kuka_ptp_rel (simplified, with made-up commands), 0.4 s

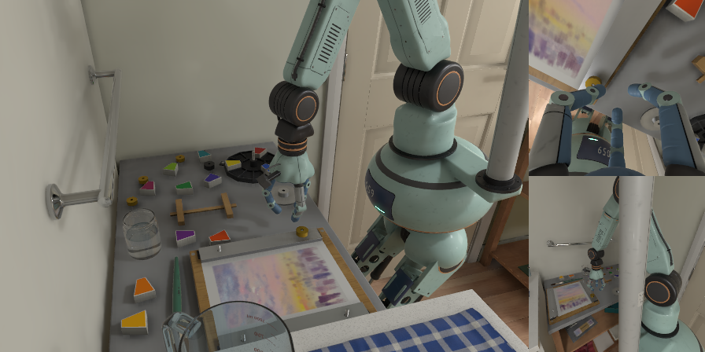R joints -16 19 127 -4 27 106, 347 108 894, -1 0 -100, 7 -100 0, 39, tips 0 -27 146, 24 13 146, -24 14 146. Torso joints 275. Base. Camera 598 806 1425, -23 -83 -51, -96 26 0

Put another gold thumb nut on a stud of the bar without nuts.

PTP_REL {A1 14.74, A2 2.31, A3 -6.46, A4 4.52, A5 3.50, A6 -20.42}
